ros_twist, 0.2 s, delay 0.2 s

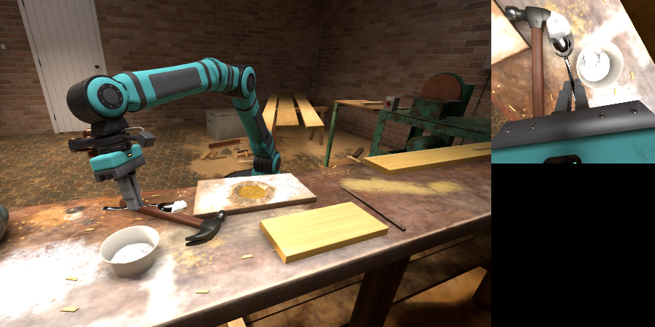R 709 -666 98, 22 17 -96, 89 -44 12, 8. Camera 1213 -617 393, -85 35 -39, 37 93 4

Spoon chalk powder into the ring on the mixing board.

twist: {linear: {x: -0.084, y: 0.185, z: 0.005}, angular: {x: -0.07, y: -0.02, z: 0.46}}
gripper: {position: 0.000}
